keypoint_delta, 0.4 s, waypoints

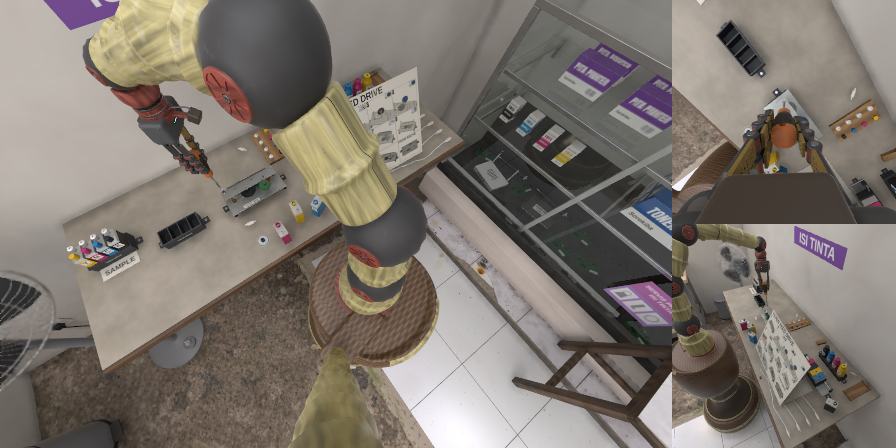R -384 562 428, 1 100 0, 1 0 100, 31. Base. Camera 1653, -1 92 39, 100 1 0

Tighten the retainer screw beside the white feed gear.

R501502499464500529533500474 B500500500
